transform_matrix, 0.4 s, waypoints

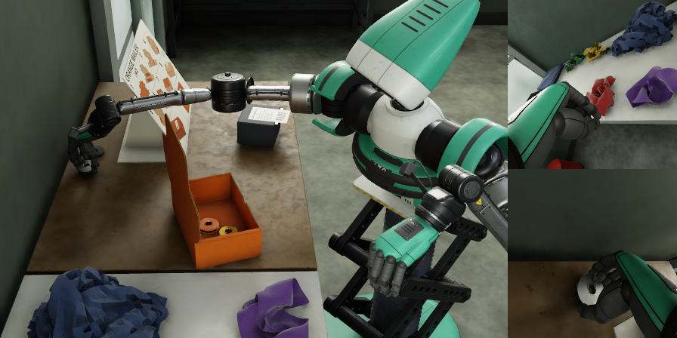R 619 -629 25, 0 1 -100, 23 -97 -1, 51, tips 15 15 125, 21 80 126, 4 82 125, -13 76 121, -27 78 109. L 517 301 204, 17 -3 -99, -97 17 -17, 0, tips 15 -44 124, 21 -54 126, 4 -50 125, -12 -51 122, -28 -53 109. Base. Camera 1242 797 1011, -54 -63 -56, -76 65 1
right matrix: 0.972 0.234 0.001 0.619 0.234 -0.972 0.007 -0.629 0.002 -0.007 -1.000 0.025; gripper: 0.051; thumb: 0.015 0.015 0.125; index: 0.021 0.080 0.126; middle: 0.004 0.082 0.125; ring: -0.013 0.076 0.121; little: -0.027 0.078 0.109
left matrix: -0.175 -0.970 0.168 0.517 -0.985 0.172 -0.032 0.301 0.002 -0.171 -0.985 0.204; gripper: 0.000; thumb: 0.015 -0.044 0.124; index: 0.021 -0.054 0.126; middle: 0.004 -0.050 0.125; ring: -0.012 -0.051 0.122; little: -0.028 -0.053 0.109
base: 0.000 0.000 0.000

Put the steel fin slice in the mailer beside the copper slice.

right matrix: 0.972 0.234 0.002 0.598 0.234 -0.972 0.007 -0.599 0.003 -0.007 -1.000 0.084; gripper: 0.036; thumb: 0.016 0.036 0.121; index: 0.020 0.066 0.124; middle: 0.004 0.072 0.124; ring: -0.013 0.073 0.121; little: -0.027 0.075 0.109
left matrix: -0.175 -0.970 0.169 0.516 -0.985 0.172 -0.033 0.302 0.003 -0.172 -0.985 0.205; thumb: 0.016 -0.047 0.123; index: 0.020 -0.050 0.125; middle: 0.004 -0.049 0.125; little: -0.028 -0.053 0.110
